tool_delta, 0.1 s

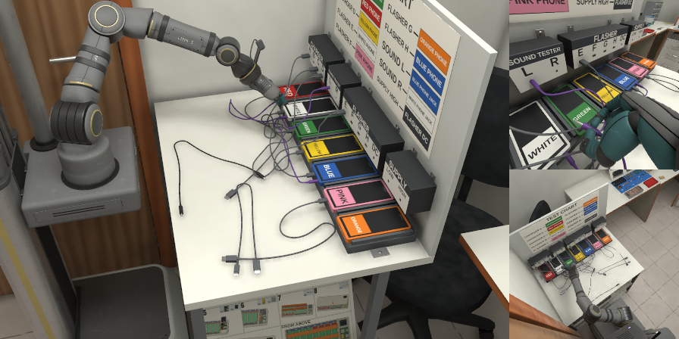R 63 841 1290, 39 78 49, 57 21 -80, 0, tips 16 30 90, 16 46 91, 5 38 53. Base. Camera 1760, -1 65 76, 100 1 0

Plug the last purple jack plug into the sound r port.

R521524508489507518500t501506497i501495497m500500500 B500500500
